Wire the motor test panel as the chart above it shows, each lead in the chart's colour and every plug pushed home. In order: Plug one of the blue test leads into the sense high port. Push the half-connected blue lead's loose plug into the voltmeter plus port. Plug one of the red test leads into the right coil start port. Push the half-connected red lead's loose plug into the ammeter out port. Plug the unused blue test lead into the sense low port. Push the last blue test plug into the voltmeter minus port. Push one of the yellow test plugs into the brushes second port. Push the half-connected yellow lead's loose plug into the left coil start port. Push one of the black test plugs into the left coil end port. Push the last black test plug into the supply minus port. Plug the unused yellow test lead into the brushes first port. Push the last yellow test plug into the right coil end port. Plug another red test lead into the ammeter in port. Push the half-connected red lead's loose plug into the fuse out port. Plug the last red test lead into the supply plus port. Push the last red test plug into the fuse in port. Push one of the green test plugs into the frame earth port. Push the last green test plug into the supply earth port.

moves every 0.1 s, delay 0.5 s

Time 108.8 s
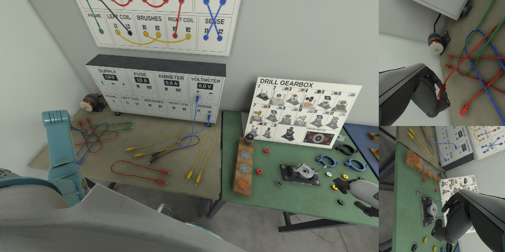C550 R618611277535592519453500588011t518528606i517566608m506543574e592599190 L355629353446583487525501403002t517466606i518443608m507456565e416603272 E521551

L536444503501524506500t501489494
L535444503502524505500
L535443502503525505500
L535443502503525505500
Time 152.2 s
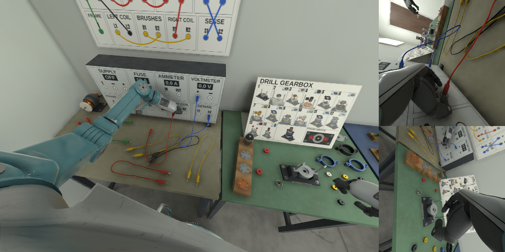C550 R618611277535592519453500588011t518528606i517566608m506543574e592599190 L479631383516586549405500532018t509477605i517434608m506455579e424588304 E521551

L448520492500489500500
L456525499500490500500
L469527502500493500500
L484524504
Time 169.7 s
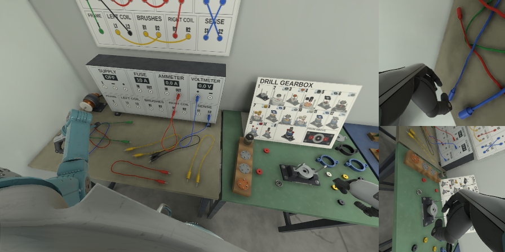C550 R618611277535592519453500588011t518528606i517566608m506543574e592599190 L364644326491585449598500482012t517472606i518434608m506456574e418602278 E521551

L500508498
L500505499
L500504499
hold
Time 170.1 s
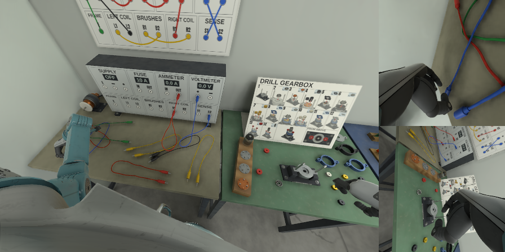C550 R618611277535592519453500588011t518528606i517566608m506543574e592599190 L363650323492585447599500485012t517472606i518434608m506456574e418603276 E521551

L500502500
hold
hold
hold
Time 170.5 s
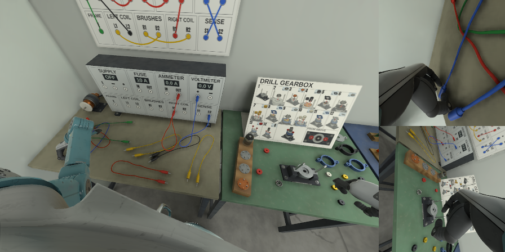C550 R618611277535592519453500588011t518528606i517566608m506543574e592600190 L363652322492585448599500485011t517472606i518434607m506456574e419603276 E521551

Lt500496500i500504501
hold
Li501505500
Lt501497500i501505500
Li501505500
Lt500498500i500504500
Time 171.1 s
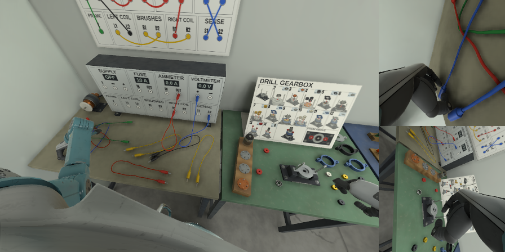C550 R618611277535592519453500588011t518528606i517566608m506543574e592600190 L363652322492585448599500485010t517471606i518435607m506456574e419603276 E521551

Lt500500501i500500501
Lt500498499i500502499m500500499
Lt501495497i501506497m500500497
Lt502492495i502509495
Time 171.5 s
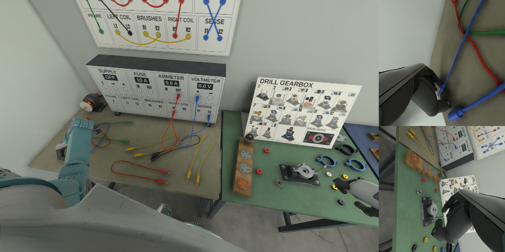C550 R618611277535592519453500588011t518528606i517566608m506543574e592599190 L362652322492585448599500485003t518467606i519441607m506456574e418603276 E521551

L501500500m500500497
L501496500t501490496i501510496m500500497
L501488501i501510496m500500497
L500476503t500494497i501507497m500500497
L503466508499504501500t500496498i501504498m500500497
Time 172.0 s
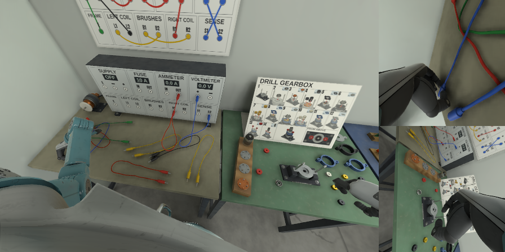C550 R618611277535592519453500588011t518528606i517566608m506543574e592599190 L363652322492585448599500485002t517466606i518442607m506456572e419603276 E521551

L507458513498510501500m500500497
L511453517497518501500m500500497
L515451520496525501500t500494497i501506497m500500497
L518451521495530502500t500493497m500499498e486495494
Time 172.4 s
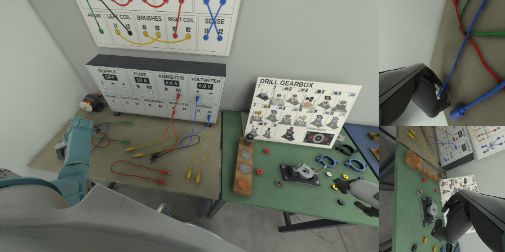C550 R618611277535592519453500588011t518528606i517566608m506543574e592599190 L363649322492585448599500485001t518466606i518443608m506456569e418603276 E521551

L519452522495532502500t500492496i501508496e483493496
L520452522495533502500t501491496i502509495m500499499e483491499
L520452522496533503500t501490495e483490502
L520452522497533504500e482488505
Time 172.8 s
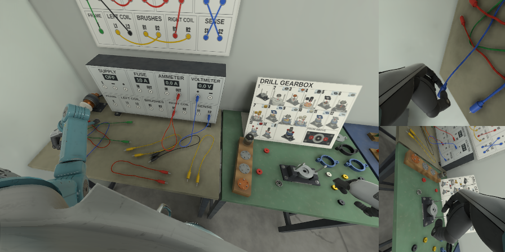C550 R618611277535592519453500588011t518528606i517566608m506543574e592599190 L366630328481583448594500466001t518466606i519443608m506456565e416602275 E521551

L519452522497533504500t501489495i501511494e482486507
L519451522498532504500e483484510
L519451522499532504500e483483512
L520452522499533505500
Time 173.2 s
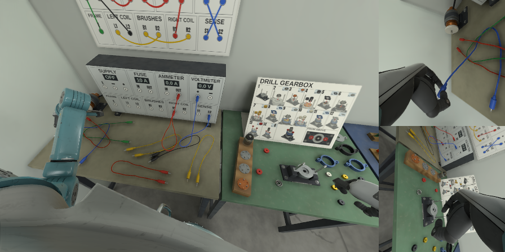C550 R618611277535592519453500588011t518528606i517566608m506543574e592600190 L373610338455579458568500427002t518466606i519443608m506455563e409598274 E521551

L520452522500533505500
L519452522501533505500
L519451521501533504500
L519452521502532504500
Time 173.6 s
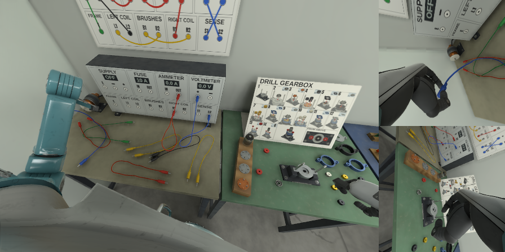C550 R618611277535592519453500588011t518528606i517566608m506543574e592600190 L381589348435574482526500403002t518466606i518443608m506455563e401592278 E521551

L518453521502531504500
L515457518502527503500
L512462513502521502500
L507470508502513501500
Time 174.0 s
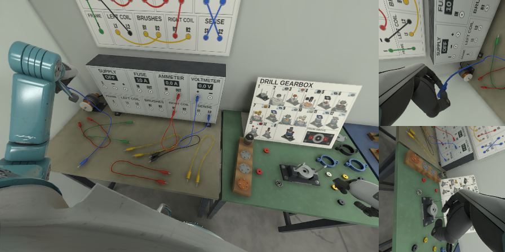C550 R618611277535592519453500588011t518528606i517566608m506543574e592600190 L389568359429568516477500403002t518466606i518443608m506455563e395583285 E521551

L503477504501506500500
L501480501t501491496i502509495
L500481500t500494497i501506496
L500482500t500495498i501505497
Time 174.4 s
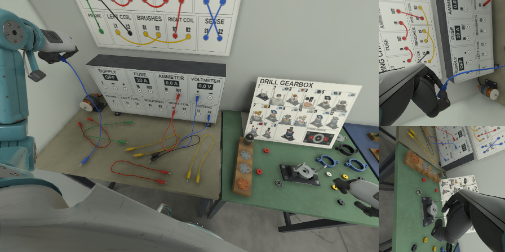C550 R618611277535592519453500588011t518528606i517566608m506543574e592600190 L397548368438563546439499420002t518466606i518443608m506455563e391571292 E521551

L499482500
L500482500
L500482500
L500481500
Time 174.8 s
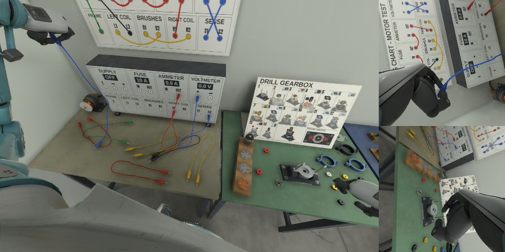C550 R618611277535592519453500588011t518528606i517566608m506543574e592600190 L399538370442563552433500426002t518466606i519443608m506455563e388563295 E521551

L500480500
L500479501
L501476501501501500500e496475501
L500472500e499474504
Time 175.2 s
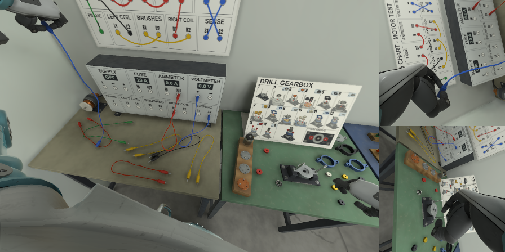C550 R618611277535592519453500588011t518528606i517566608m506543574e592600190 L398531370442563552433500426002t518466606i518443608m506455563e386555296 E521551

L499470500
L499474500500500500500i501506497
L500480500t500494497i501507496
L501488500t500495498i501506497
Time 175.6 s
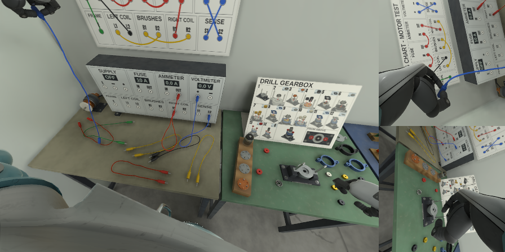C550 R618611277535592519453500588011t518528606i517566608m506543574e592599190 L398522370442563552433500426002t518466606i519443608m506455563e384545297 E521551

hold
hold
hold
L500499500
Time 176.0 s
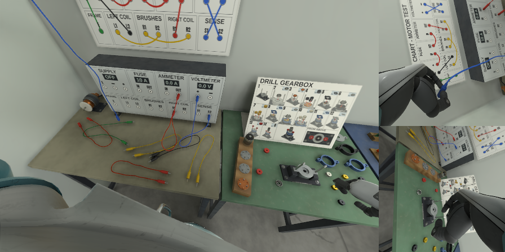C550 R618611277535592519453500588011t518528606i517566608m506543574e592599190 L398510370442563553433500426002t518466606i518443608m506455563e386537301 E521551

hold
hold
hold
hold
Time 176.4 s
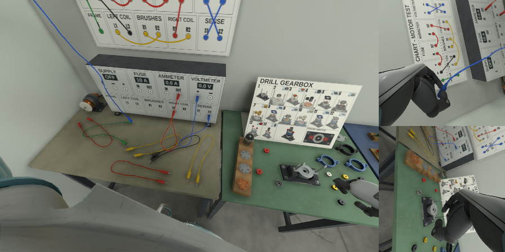C550 R618611277535592519453500588011t518528606i517566608m506543574e592599190 L398508370442562553433500426002t517466607i518443608m506455563e387537302 E521551

hold
hold
hold
hold
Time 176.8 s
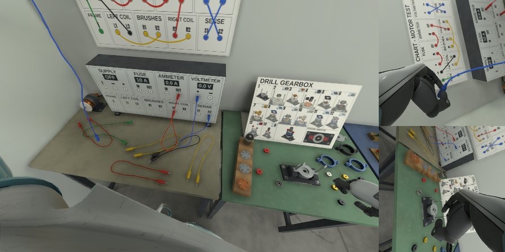C550 R618611277535592519453500588011t518528606i517566608m506543574e592599190 L398508370442562553433500426002t517466607i518443608m506455563e387537302 E521551

hold
hold
hold
hold
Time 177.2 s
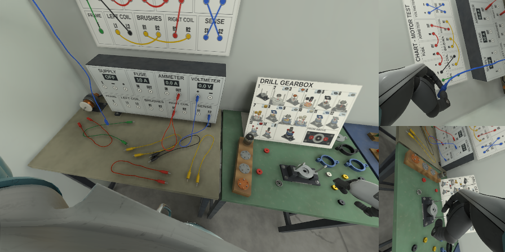C550 R618611277535592519453500588011t518528606i517566608m506543574e592599190 L398508370442562553433500426002t517466607i518443608m506455563e387537302 E521551

hold
hold
hold
hold
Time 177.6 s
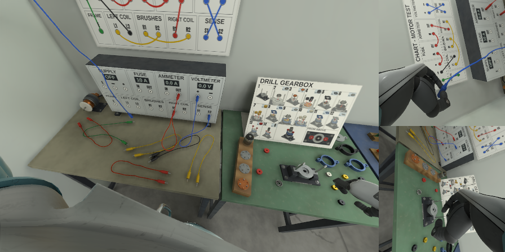C550 R618611277535592519453500588011t518528606i517566608m506543574e592599190 L398508370442562553433500426002t517466607i518443608m506455563e387537302 E521551

hold
hold
hold
hold
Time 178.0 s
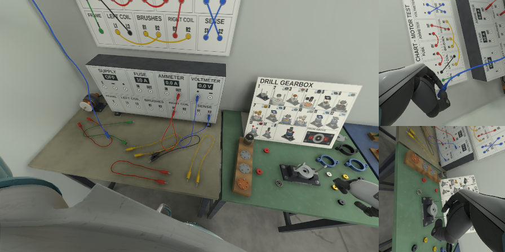C550 R618611277535592519453500588011t518528606i517566608m506543574e592599190 L398508370442562553433500426002t517466607i518443608m506455563e387537302 E521551

hold
hold
hold
hold
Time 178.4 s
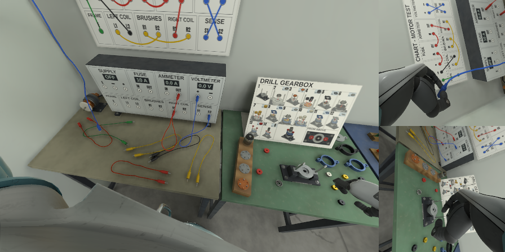C550 R618611277535592519453500588011t518528606i517566608m506543574e592599190 L398508370442562553433500426002t517466607i518443608m506455563e387537302 E521551

hold
hold
hold
hold
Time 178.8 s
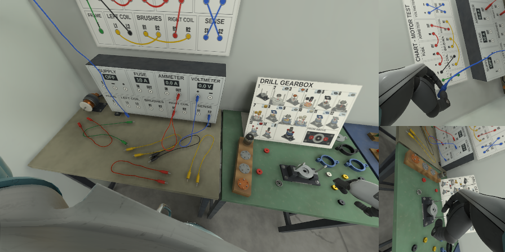C550 R618611277535592519453500588011t518528606i517566608m506543574e592599190 L398508370442562553433500426002t517466607i518443608m506455563e387537302 E521551

hold
hold
hold
hold
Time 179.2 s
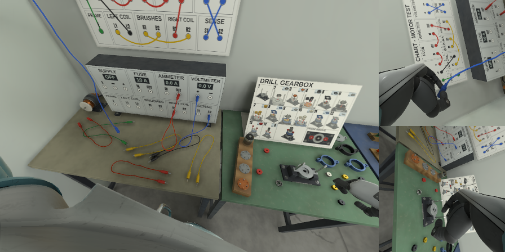C550 R618611277535592519453500588011t518528606i517566608m506543574e592599190 L398508370442562553433500426002t517466607i518443608m506455563e387537302 E521551

hold
hold
hold
hold
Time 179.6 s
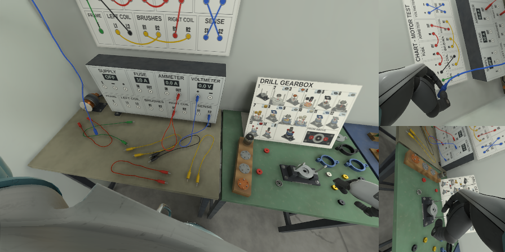C550 R618611277535592519453500588011t518528606i517566608m506543574e592599190 L398508370442562553433500426002t517466607i518443608m506455563e387537302 E521551

hold
hold
hold
hold
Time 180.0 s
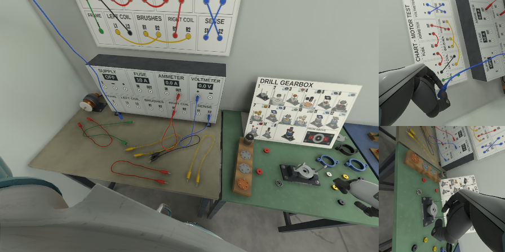C550 R618611277535592519453500588011t518528606i517566608m506543574e592599190 L398508370442562553433500426002t517466607i518443608m506455563e387537302 E521551

hold
hold
hold
hold
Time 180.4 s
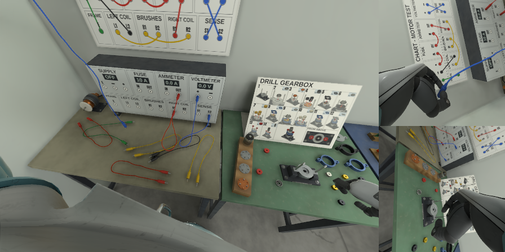C550 R618611277535592519453500588011t518528606i517566608m506543574e592599190 L398508370442562553433500426002t517466607i518443608m506455563e387537302 E521551

hold
hold
hold
hold
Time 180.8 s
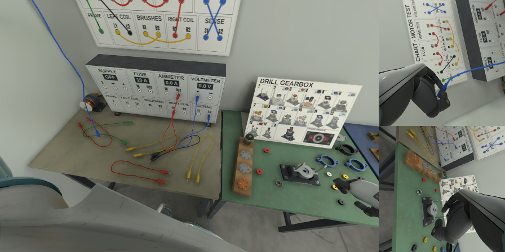C550 R618611277535592519453500588011t518528606i517566608m506543574e592599190 L398508370442562553433500426002t517466607i518443608m506455563e387537302 E521551

hold
hold
hold
hold
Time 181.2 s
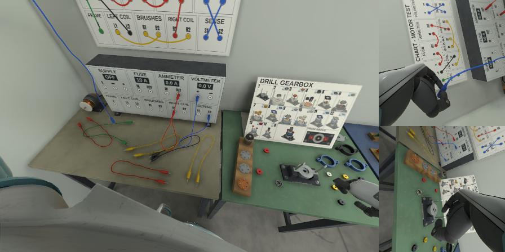C550 R618611277535592519453500588011t518528606i517566608m506543574e592599190 L398508370442562553433500426002t517466607i518443608m506455563e387537302 E521551

hold
hold
hold
hold
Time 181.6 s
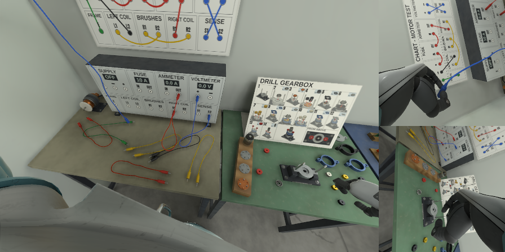C550 R618611277535592519453500588011t518528606i517566608m506543574e592599190 L398508370442562553433500426002t517466607i518443608m506455563e387537302 E521551

hold
hold
hold
hold
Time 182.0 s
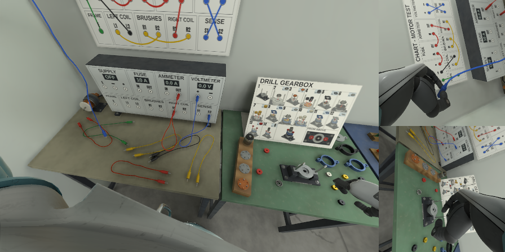C550 R618611277535592519453500588011t518528606i517566608m506543574e592599190 L398508370442562553433500426002t517466607i518443608m506455563e387537302 E521551

hold
hold
hold
hold
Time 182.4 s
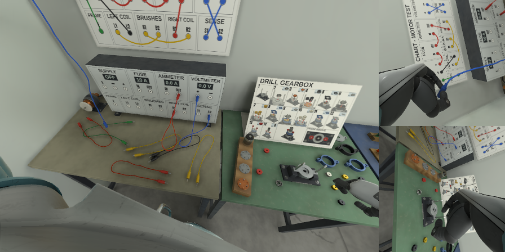C550 R618611277535592519453500588011t518528606i517566608m506543574e592599190 L398508370442562553433500426002t517466607i518443608m506455563e387537302 E521551

hold
hold
hold
hold
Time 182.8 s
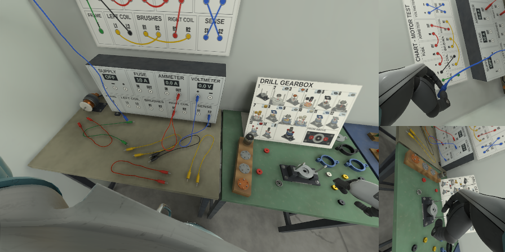C550 R618611277535592519453500588011t518528606i517566608m506543574e592599190 L398508370442562553433500426002t517466607i518443608m506455563e387537302 E521551

hold
hold
Lt501496499i501506496
hold
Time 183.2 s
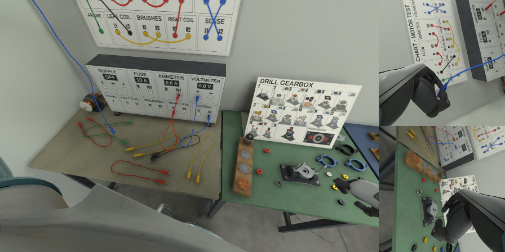C550 R618611277535592519453500588011t518528606i517566608m506543574e592599190 L398508370442562553433500426002t517466607i518443608m506455563e387537302 E521551

hold
hold
hold
hold
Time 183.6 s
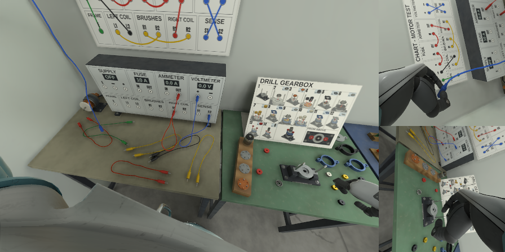C550 R618611277535592519453500588011t518528606i517566608m506543574e592599190 L398508370442562553433500426002t517466607i518443608m506455563e387537302 E521551

hold
hold
L504500502500504500500
L510501503500508501500
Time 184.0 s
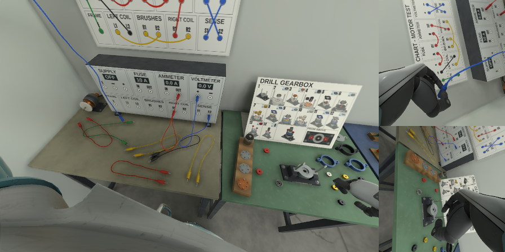C550 R618611277535592519453500588011t518528606i517566608m506543574e592599190 L398508370442562553433500426002t518467607i519443607m506455563e387537302 E521551

L518502506501515501500
L525502509501521501500
L529502511501524501500
L531502512502525501500
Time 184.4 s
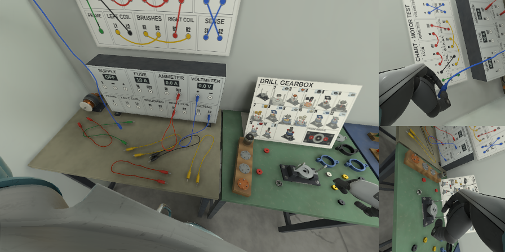C550 R618611277535592519453500588011t518528606i517566608m506543574e592599190 L399508370443562553432500427003t518467607i519443607m506455563e387537302 E521551

L531503512502526500500
L531503511502526500500
L531503511502526500500
L531502511502526500500
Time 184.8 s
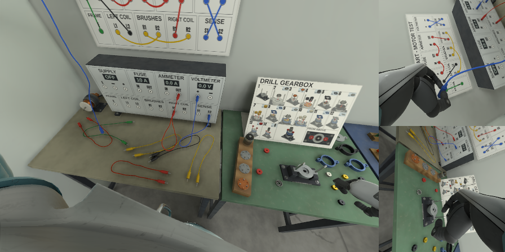C550 R618611277535592519453500588011t518528606i517566608m506543574e592599190 L408509374456561566416499445003t518467607i519443607m506455563e389539304 E521551

L531502512503526500500
L530502512503526500500
L530503511502526500500
L529505510502524500500
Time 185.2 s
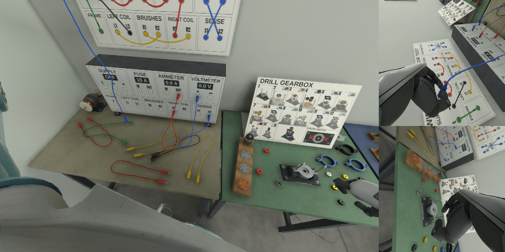C550 R618611277535592519453500588011t518528606i517566608m506543574e592599190 L422510379484559579402500480003t518467607i519443607m506455563e394541309 E521551

L525512506502519500500t500495497i501505497
L519521501501514500500
L513527493500508500500
L510530485500503500500
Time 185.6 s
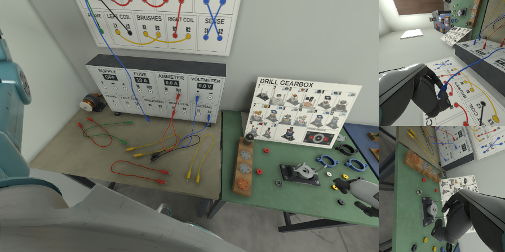C550 R618611277535592519453500588011t518528606i517566608m506543574e592599190 L436511384516556582402500519003t518467607i519443607m506455563e403540316 E521551

L510528476
L511523470t500494498i501506497
L513519468t500493497i501507496
L514517467t500492497i502508496
